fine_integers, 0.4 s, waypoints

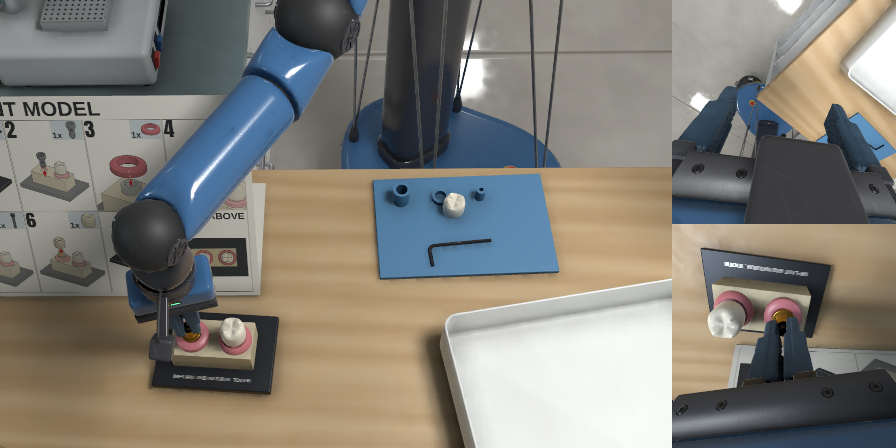R 309 -746 102, 0 0 -100, -35 -94 0, 8. L 637 -2 267, 0 0 -100, 0 -100 0, 94. Base. Camera 758 -809 1039, -42 28 -86, 56 83 -1
30921,-74611,10197,30897,-5618,-59,834,63737,-155,26707,-31409,8,-3,9400,0,0,0

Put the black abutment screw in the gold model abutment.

31081,-74575,10150,28195,-13842,-10,1934,63785,-168,26675,-31408,8,0,9400,5,-6,-1
